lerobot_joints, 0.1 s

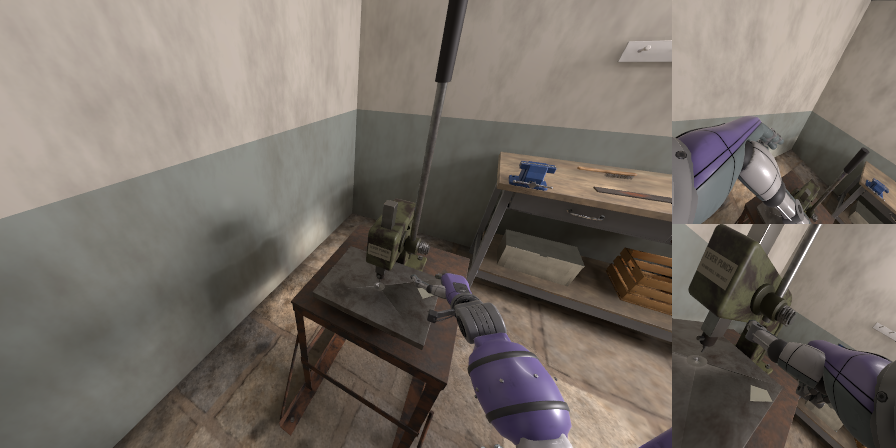R joints 7 19 15 96 -1 -38 25, 474 -431 98, 39 -15 -91, 80 -43 42, 0, tips 102 65 62, 21 106 124, 6 40 64, -10 37 59. L joints 142 37 -53 103 -87 95 -65, 316 28 809, 26 -78 -57, -95 -30 -2, 96, tips 15 12 123, 21 -106 124, 4 -106 125, -13 -107 122. Torso joints 528. Camera 104 -23 656, 80 -21 -56, -25 -97 0
{"right_j1.pos": 7.0, "right_j2.pos": 18.6, "right_j3.pos": 15.0, "right_j4.pos": 96.4, "right_j5.pos": -0.6, "right_j6.pos": -38.2, "right_j7.pos": 25.2, "right_grip.pos": 0, "right_thumb_x.pos": 102.0, "right_thumb_y.pos": 65.1, "right_thumb_z.pos": 62.2, "right_index_x.pos": 21.1, "right_index_y.pos": 105.7, "right_index_z.pos": 124.2, "right_middle_x.pos": 5.6, "right_middle_y.pos": 40.2, "right_middle_z.pos": 63.7, "right_ring_x.pos": -10.2, "right_ring_y.pos": 37.5, "right_ring_z.pos": 59.1, "left_j1.pos": 142.1, "left_j2.pos": 37.1, "left_j3.pos": -52.8, "left_j4.pos": 103.2, "left_j5.pos": -86.8, "left_j6.pos": 94.6, "left_j7.pos": -65.0, "left_grip.pos": 100, "left_thumb_x.pos": 15.0, "left_thumb_y.pos": 12.0, "left_thumb_z.pos": 123.1, "left_index_x.pos": 21.1, "left_index_y.pos": -105.6, "left_index_z.pos": 124.2, "left_middle_x.pos": 4.0, "left_middle_y.pos": -106.2, "left_middle_z.pos": 125.3, "left_ring_x.pos": -12.6, "left_ring_y.pos": -106.9, "left_ring_z.pos": 121.5, "t1.pos": 527.7}

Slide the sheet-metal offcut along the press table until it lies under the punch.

{"right_j1.pos": 9.7, "right_j2.pos": 16.2, "right_j3.pos": 13.7, "right_j4.pos": 88.2, "right_j5.pos": -5.1, "right_j6.pos": -32.7, "right_j7.pos": 24.8, "right_grip.pos": 1, "right_thumb_x.pos": 101.8, "right_thumb_y.pos": 65.4, "right_thumb_z.pos": 62.1, "right_index_x.pos": 21.1, "right_index_y.pos": 105.6, "right_index_z.pos": 124.3, "right_middle_x.pos": 5.6, "right_middle_y.pos": 39.8, "right_middle_z.pos": 63.8, "right_ring_x.pos": -10.2, "right_ring_y.pos": 37.5, "right_ring_z.pos": 59.0, "left_j1.pos": 142.1, "left_j2.pos": 37.1, "left_j3.pos": -52.8, "left_j4.pos": 103.2, "left_j5.pos": -86.7, "left_j6.pos": 94.6, "left_j7.pos": -65.0, "left_grip.pos": 100, "left_thumb_x.pos": 15.0, "left_thumb_y.pos": 12.0, "left_thumb_z.pos": 123.1, "left_index_x.pos": 21.1, "left_index_y.pos": -105.6, "left_index_z.pos": 124.2, "left_middle_x.pos": 4.0, "left_middle_y.pos": -106.2, "left_middle_z.pos": 125.3, "left_ring_x.pos": -12.6, "left_ring_y.pos": -106.9, "left_ring_z.pos": 121.5, "t1.pos": 527.7}
